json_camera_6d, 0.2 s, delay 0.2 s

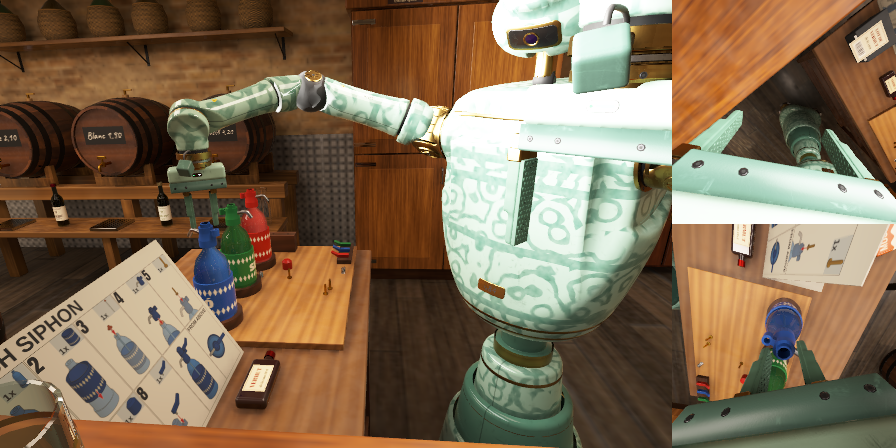R -288 -7 848, 4 94 33, -94 15 -32, 35. L 195 20 296, 3 95 32, -56 -25 79, 110. Base. Camera 531, -4 -94 -33
{"right": {"position": [-0.288, -0.007, 0.848], "rotation": [0.346, 0.299, -0.889, -0.938, 0.146, -0.315], "gripper": 0.035}, "left": {"position": [0.195, 0.020, 0.296], "rotation": [-0.828, 0.208, -0.521, -0.560, -0.250, 0.790], "gripper": 0.110}, "base": [0.000, 0.000, 0.000]}

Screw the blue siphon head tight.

{"right": {"position": [-0.289, -0.007, 0.848], "rotation": [0.934, 0.080, -0.348, -0.355, 0.319, -0.879], "gripper": 0.035}, "left": {"position": [0.195, 0.020, 0.296], "rotation": [-0.828, 0.208, -0.521, -0.560, -0.250, 0.790], "gripper": 0.110}, "base": [0.000, 0.000, 0.000]}
